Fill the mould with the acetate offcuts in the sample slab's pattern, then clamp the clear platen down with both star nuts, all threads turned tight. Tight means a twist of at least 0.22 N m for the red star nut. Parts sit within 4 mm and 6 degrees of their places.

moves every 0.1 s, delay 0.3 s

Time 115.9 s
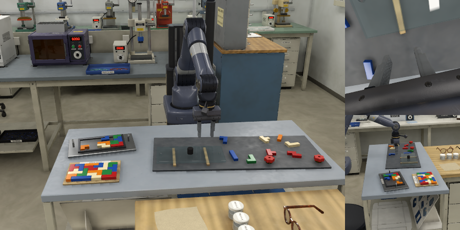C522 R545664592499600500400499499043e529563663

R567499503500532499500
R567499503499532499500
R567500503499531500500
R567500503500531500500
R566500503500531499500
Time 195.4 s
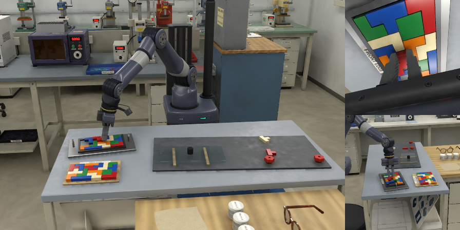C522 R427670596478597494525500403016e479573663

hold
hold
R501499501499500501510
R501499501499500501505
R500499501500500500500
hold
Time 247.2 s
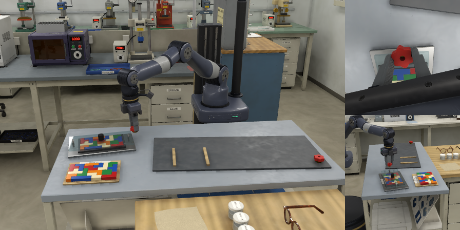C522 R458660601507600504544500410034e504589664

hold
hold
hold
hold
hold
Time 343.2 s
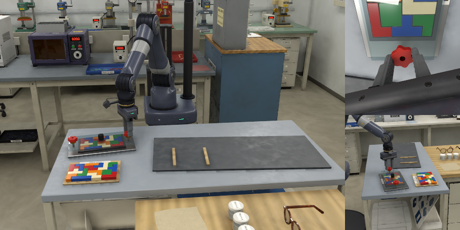C522 R454666601500600500449500586034e472558667

R500499501500511500500
R500499501500510500500
R500499501500497500500
hold
hold
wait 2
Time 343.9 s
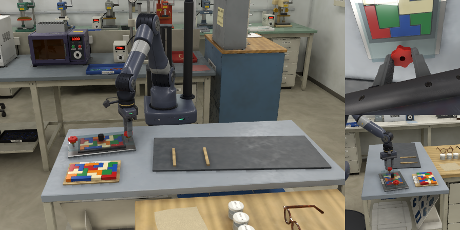C522 R454666601500600500453500588034e472558667

R500499501500505500500
R500499501500511500500
R500499501500511500500
R500499501500497500500
hold
hold
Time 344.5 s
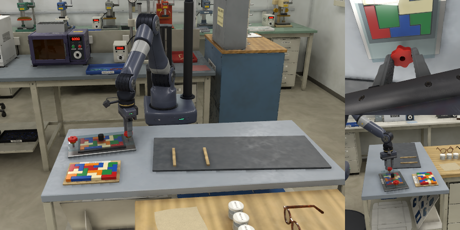C522 R454666601500600500459500591034e472558667

hold
hold
R500499501500505500500
R500499501500511500500
R500499501500510500500
R500499501500497500500
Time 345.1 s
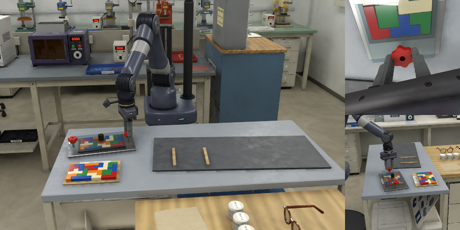C522 R454666601500600500457500590034e472558667

hold
hold
hold
hold
R500499501500505500500
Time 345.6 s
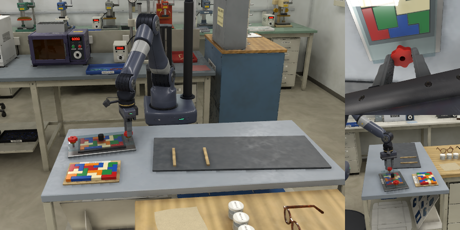C522 R454666601500600500461500592034e472558667

R500499501500511500500
R500499501500510500500
R500499501500497500500
hold
R500499501500496500500
hold
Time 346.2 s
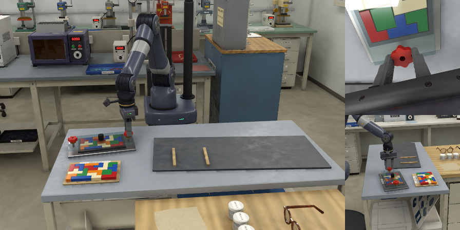C522 R454666601500600500468500595034e472558667

hold
R500499501500505500500
R500499501500510500500
R500499501500510500500
R500499501500497500500
hold
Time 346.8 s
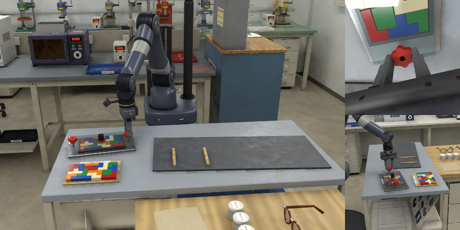C522 R454666601500600500468500595034e472558667

hold
hold
hold
R500499501500505500500
R500499501500511500500
R500499501500511500500
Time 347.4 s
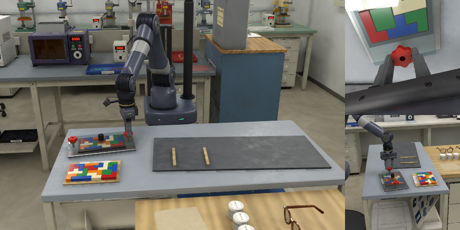C522 R454666601500600500469500595034e472558667

R500499501500496500500
hold
hold
hold
hold
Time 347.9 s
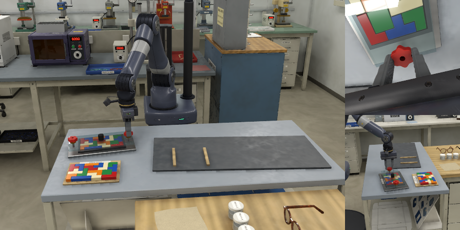C522 R454666601500600500473500596034e472558667

R500499501500505500500
R500499501500511500500
R500499501500511500500
R500499501500497500500
hold
hold
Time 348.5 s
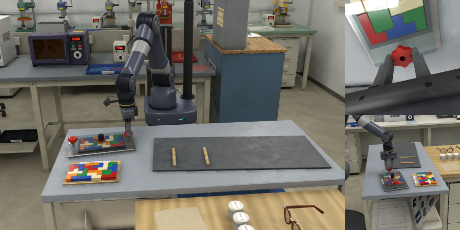C522 R454666601500600500478500598034e472558667

hold
hold
R500499501500504500500
R500499501500510500500
R500499501500511500500
R500499501500497500500
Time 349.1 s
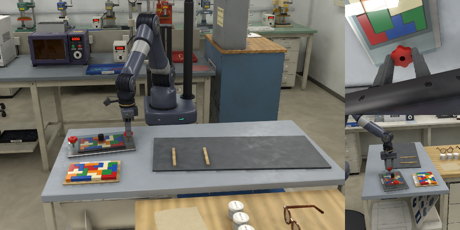C522 R454666601500600500476500597034e472558667

hold
hold
hold
hold
R500499501500504500500
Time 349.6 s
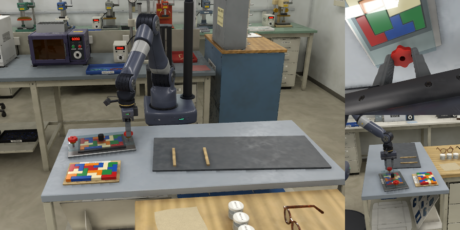C522 R454666601500600500480500598034e472558667

R500499501500510500500
R500499501500511500500
R500499501500497500500
hold
hold
hold
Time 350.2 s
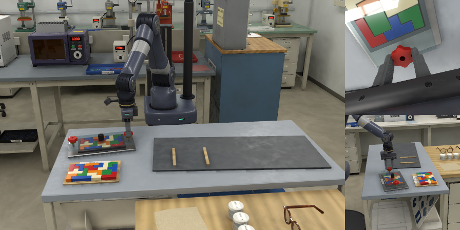C522 R454666601500600500486500599034e472558667

hold
R500499501500504500500
R500499501500510500500
R500499501500511500500
R500499501500497500500
hold
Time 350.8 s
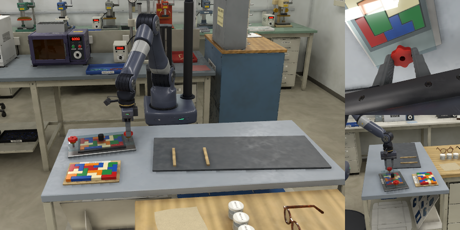C522 R454666601500600500484500599034e472558667

hold
hold
hold
R500499501500500500500
R500499501500502500500
hold
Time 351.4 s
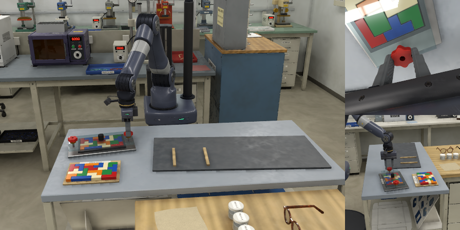C522 R454666601500600500486500599034e472558667

hold
R500499501500502500512
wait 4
R500496500
R500490501500500500540
R500483502500500500540
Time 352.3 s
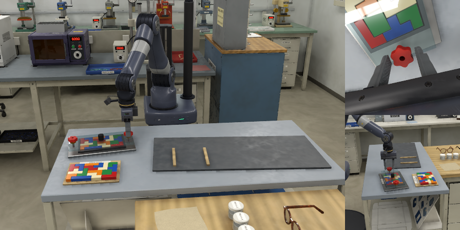C522 R454666601500600500488500599046e472558667

R499477504500500500540
R499472509500500500540
R499468513500500500538
R499467514
R498468514
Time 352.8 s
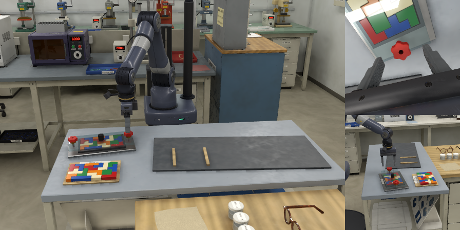C522 R453656603500600500488500599081e473554673

R498471513
R498475511
R499481508
R500488505
R500494502
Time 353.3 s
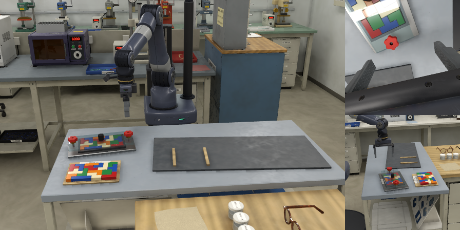C522 R452640610500600500488500599110e476549684

hold
hold
hold
hold
hold
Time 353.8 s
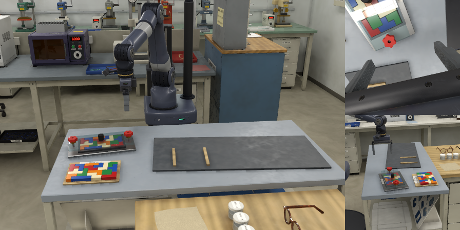C522 R452637611500600500488500599110e476548686

hold
hold
hold
hold
hold
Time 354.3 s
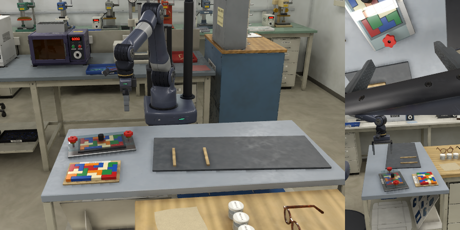C522 R452637611500600500488500599110e476548686

done
